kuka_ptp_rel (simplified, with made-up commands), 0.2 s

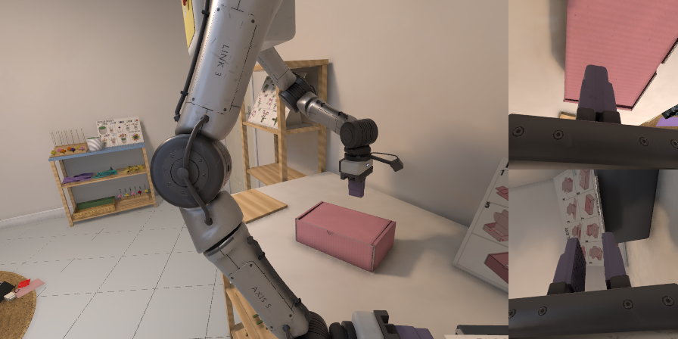R joints -31 1 21 63 3 54 100, 169 -411 888, 94 -34 -3, -2 1 -100, 22. L joints 41 14 -95 92 38 -79 27, 326 -13 963, 3 2 -100, -86 -51 -3, 0. Torso joints 654. Base. Camera -136 -646 1293, 23 92 -31, 96 -27 -7

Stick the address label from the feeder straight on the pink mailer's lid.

R: PTP_REL {A1 4.18, A2 1.32, A3 -0.20, A4 -5.44, A5 0.13, A6 2.16, A7 -0.36}
